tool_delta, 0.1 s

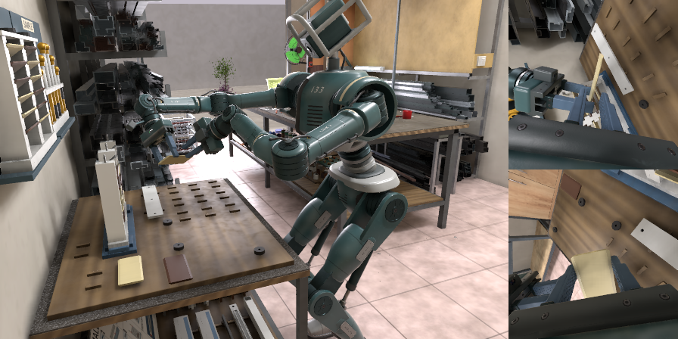R -293 321 1174, 40 79 -47, -78 56 28, 57. L -228 298 1183, -78 55 30, 39 80 -46, 22. Base. Camera 532, -1 30 95, 100 3 0

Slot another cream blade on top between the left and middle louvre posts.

R500500500500500500487 L500500505500500500500 B500500500
